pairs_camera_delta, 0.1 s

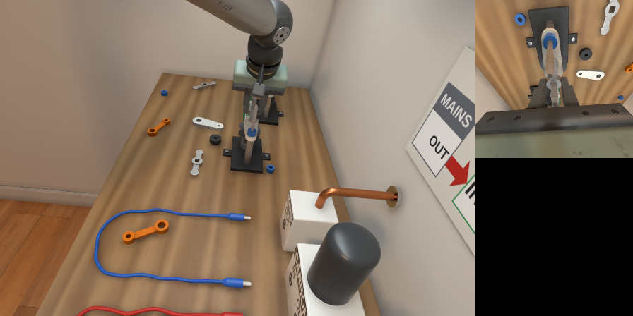R 38 -120 712, -9 52 85, -99 -10 -5, 24. Base. Camera 493, 10 -76 -64

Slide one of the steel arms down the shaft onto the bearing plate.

position x=-2 y=+12 z=+10 grip=-24 | base forward=+0 left=+0 turn_left=+0.0
